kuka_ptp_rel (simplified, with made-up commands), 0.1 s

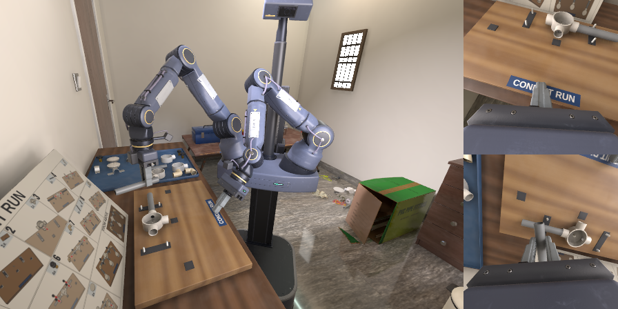R joints 27 24 9 95 -27 58 29, 444 -391 123, 0 0 -100, 56 83 0, 19. L joints -81 74 -47 115 -38 -32 64, 415 -150 36, 50 -46 -73, -67 -74 1, 0. Torso joints 533. Base. Camera 1002 16 478, -91 -19 -36, -22 98 4

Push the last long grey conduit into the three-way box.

R: PTP_REL {A1 -1.63, A2 2.52, A3 1.47, A4 -2.56, A5 -1.40, A6 1.41, A7 -4.84}
R: GRIP(0.0)
L: GRIP(0.4)
